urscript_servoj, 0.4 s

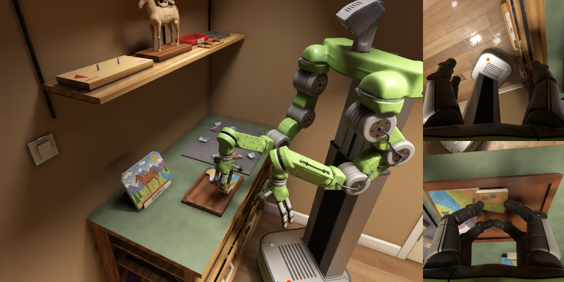R joints -20 6 32 79 113 153 83, 503 -56 871, 4 -4 -100, 62 79 0, 34, tips 18 -24 147, 18 26 147, -18 6 141, -18 -6 141. L joints -4 -47 75 89 108 161 -129, 357 181 908, 0 0 -100, 49 -87 0, 126, tips 18 74 147, 18 -74 147, -18 -74 147, -18 74 147. Torso joints 711. Base. Camera 729 864 1680, -15 -84 -52, -98 17 1
servoj([-0.3514, 0.0983, 0.5632, 1.3709, 1.9664, 2.6681, 1.4453]) # right
rq_move(187) # right
set_thumb([0.018, -0.024, 0.147]) # right
set_index([0.018, 0.026, 0.147]) # right
set_middle([-0.018, 0.006, 0.141]) # right
set_ring([-0.018, -0.006, 0.141]) # right
servoj([-0.0625, -0.8231, 1.3122, 1.5620, 1.8903, 2.8102, -2.2436]) # left
rq_move(0) # left
set_thumb([0.018, 0.074, 0.147]) # left
set_index([0.018, -0.074, 0.147]) # left
set_middle([-0.018, -0.074, 0.147]) # left
set_ring([-0.018, 0.074, 0.147]) # left
set_torso([0.711])
set_base([0.000, 0.000, 0.0000])

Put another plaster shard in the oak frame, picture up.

servoj([-0.3492, 0.1117, 0.5457, 1.3688, 1.9798, 2.6529, 1.4565]) # right
rq_move(217) # right
set_thumb([0.018, -0.005, 0.140]) # right
set_index([0.018, -0.003, 0.136]) # right
set_middle([-0.018, 0.000, 0.138]) # right
set_ring([-0.018, 0.000, 0.138]) # right
